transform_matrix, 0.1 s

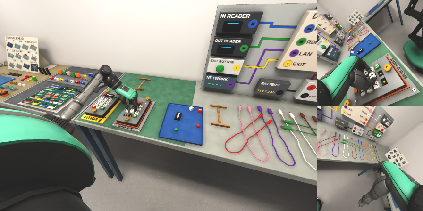R 288 -398 362, -1 1 -100, 94 -34 -1, 96, tips 15 -12 123, 21 106 124, 4 106 125, -13 107 122, -28 104 102. L 447 454 53, 1 -8 -100, -29 95 -7, 5, tips 17 -33 123, 15 -62 125, 6 -45 63, -10 -43 56, -22 -42 51. Base. Camera 96 47 505, 64 43 -64, 54 -84 -3
right matrix: 0.336 0.942 -0.009 0.288 0.942 -0.336 0.007 -0.398 0.003 -0.011 -1.000 0.362; gripper: 0.096; thumb: 0.015 -0.012 0.123; index: 0.021 0.106 0.124; middle: 0.004 0.106 0.125; ring: -0.013 0.107 0.122; little: -0.028 0.104 0.102
left matrix: -0.956 -0.295 0.005 0.447 -0.294 0.953 -0.075 0.454 0.017 -0.073 -0.997 0.053; gripper: 0.005; thumb: 0.017 -0.033 0.123; index: 0.015 -0.062 0.125; middle: 0.006 -0.045 0.063; ring: -0.010 -0.043 0.056; little: -0.022 -0.042 0.051
base: 0.000 0.000 0.000

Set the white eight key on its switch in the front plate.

right matrix: 0.336 0.942 -0.010 0.289 0.942 -0.336 0.007 -0.398 0.003 -0.011 -1.000 0.362
left matrix: -0.956 -0.292 0.000 0.445 -0.292 0.954 -0.074 0.453 0.021 -0.071 -0.997 0.050; gripper: 0.008; thumb: 0.018 -0.033 0.123; index: 0.015 -0.067 0.126; ring: -0.011 -0.043 0.056
